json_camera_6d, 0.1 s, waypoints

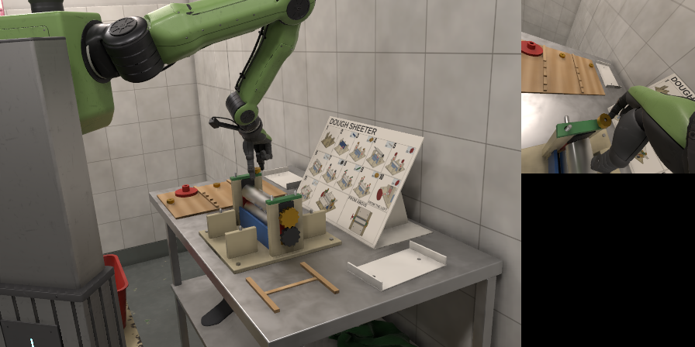R -9 -9 1320, 10 95 29, 30 -31 90, 47, tips 15 4 124, 15 88 125, 6 43 74, -10 41 66. Base. Camera 533, -6 -96 -28
{"arm": {"position": [-0.009, -0.009, 1.320], "rotation": [-0.948, 0.001, 0.319, 0.303, -0.307, 0.902], "gripper": 0.047, "thumb": [0.015, 0.004, 0.124], "index": [0.015, 0.088, 0.125], "middle": [0.006, 0.043, 0.074], "ring": [-0.010, 0.041, 0.066]}, "base": [0.000, 0.000, 0.000]}

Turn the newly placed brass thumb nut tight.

{"arm": {"position": [-0.012, -0.010, 1.321], "rotation": [-0.952, -0.002, 0.306, 0.292, -0.304, 0.907], "gripper": 0.046, "thumb": [0.015, 0.005, 0.124], "index": [0.015, 0.089, 0.125], "middle": [0.006, 0.044, 0.073], "ring": [-0.010, 0.041, 0.065]}, "base": [0.000, 0.000, 0.001]}
